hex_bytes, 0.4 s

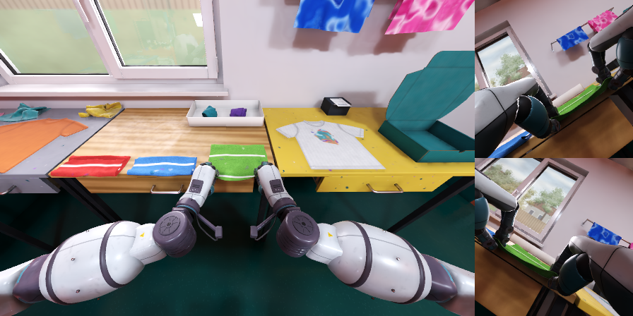R 82 447 401, -13 64 76, -10 -77 63, 0, tips 21 47 153, 30 64 155, 6 63 155. L -89 448 400, 12 64 76, -12 77 -63, 0, tips 21 -45 154, 30 -62 155, 6 -61 155. Base. Head 0 42. Camera 1220, 0 67 74, 100 0 0

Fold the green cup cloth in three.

8477356FF73C809805FFF8008008008008008008008008008528F56C38B88097F5FFF800800800800800800800800800800800800800800
